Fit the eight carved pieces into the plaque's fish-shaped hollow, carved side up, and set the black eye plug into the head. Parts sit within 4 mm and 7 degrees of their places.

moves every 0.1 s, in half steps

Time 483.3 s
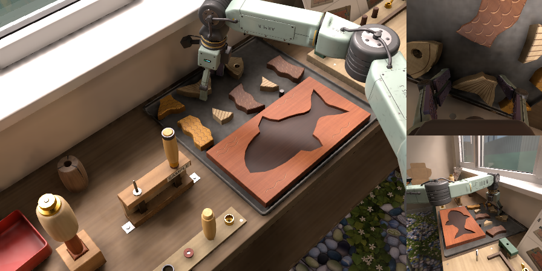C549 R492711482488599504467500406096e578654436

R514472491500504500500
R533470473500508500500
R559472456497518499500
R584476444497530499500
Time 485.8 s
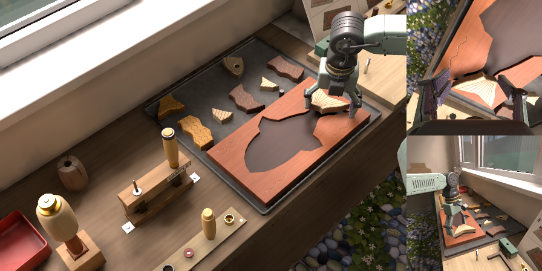C549 R567705448503599512403500523095e650638409

R499508498502500499500
R499508498
R500508500
R500508500
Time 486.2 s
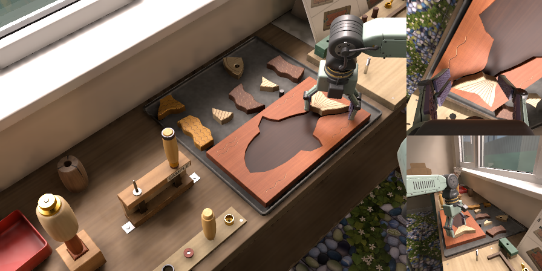C549 R567707448503599512403500524095e650638410

R500508500
R500508500
R500510500
R500506500
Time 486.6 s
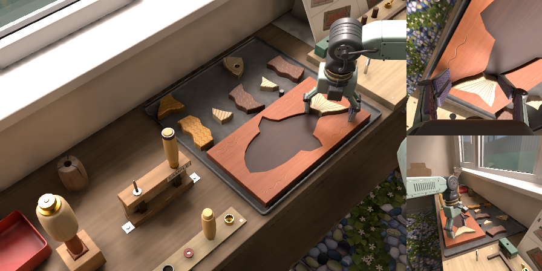C549 R567708448503599512403500523095e650639410

hold
hold
R500500500500500500510
R500500500500500500509
hold
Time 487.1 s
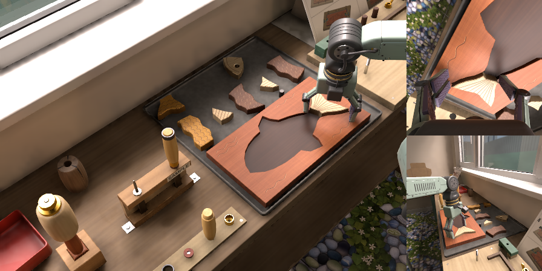C549 R567709448503599512403500523103e650639410

hold
hold
R500496500
R499488498
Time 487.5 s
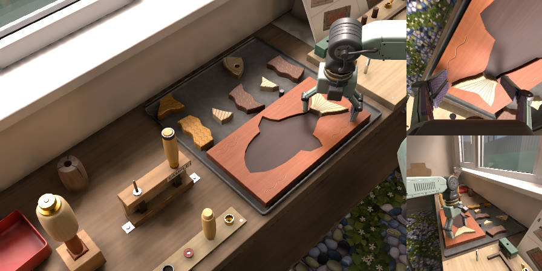C549 R567708448503599512403500523105e650639410

R497478499
R490468507510492502500
R476460523522478505500
R460462537535464508500
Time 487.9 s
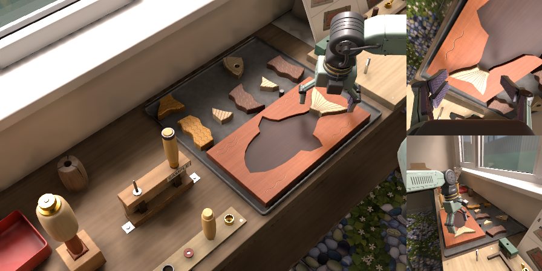C549 R565702449501598520401497517105e650637409

R448468549546454507500e502506499
R443478557551450504500e502514504
R440486560551448500500
R438492564546448493500
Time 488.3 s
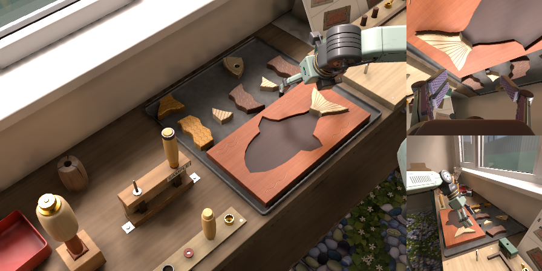C549 R553697461486586549402496480105e649638410

R431496569539444483500
R429496570524444475500
R430490567506446466500
R438490564488448461500
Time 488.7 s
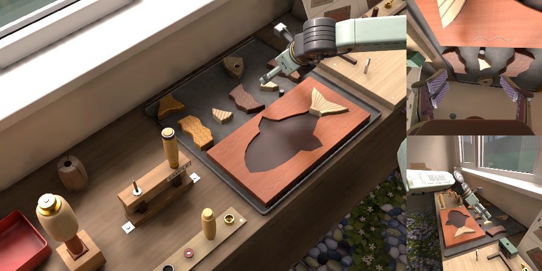C549 R537695477480582553422520440105e639636418

R441496557472450460500
R448504552460454464500
R451512546454456465500
R458520536454462469500
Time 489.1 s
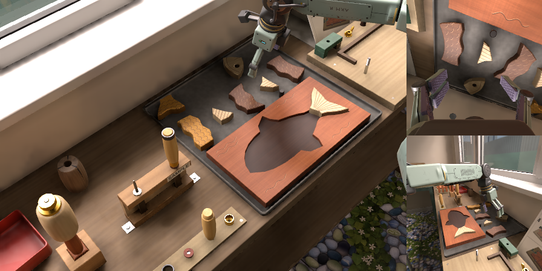C549 R527697487491597521451514414105e615636429

R466524530456466474500
R475528521467474483500
R488530512484488490500
R498522505496496495500
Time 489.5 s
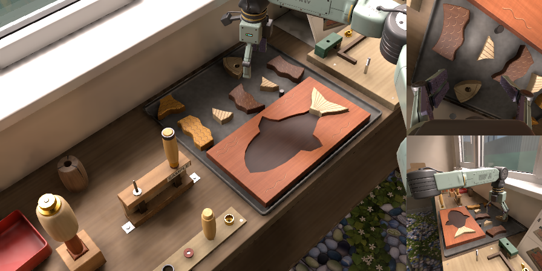C549 R522702491500600500466500406105e593643435

R501510502
R501504502
hold
hold
hold
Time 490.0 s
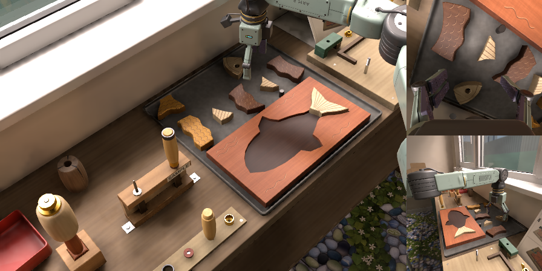C549 R523703491500600500466500406105e593643435

R493502508500500500480
R485506519
R475520530
R470530535
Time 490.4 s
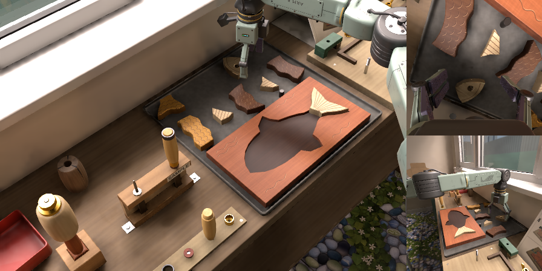C549 R520705495500600499466500406105e587645436

R476532525
R489528510
R499516503
hold
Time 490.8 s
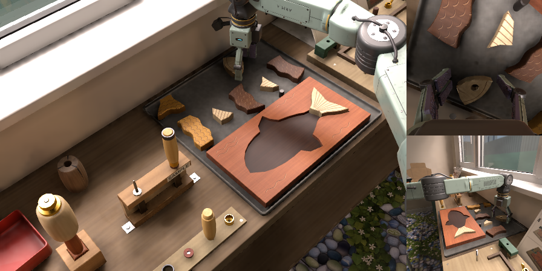C549 R517711498501600500466500406088e582649436

hold
hold
R500500500
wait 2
R500500500500500500486
hold
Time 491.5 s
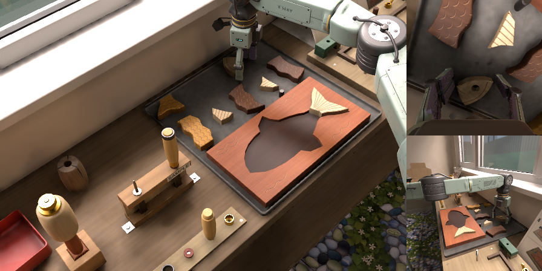C549 R517711498500600500466500406085e582649436

hold
hold
hold
hold
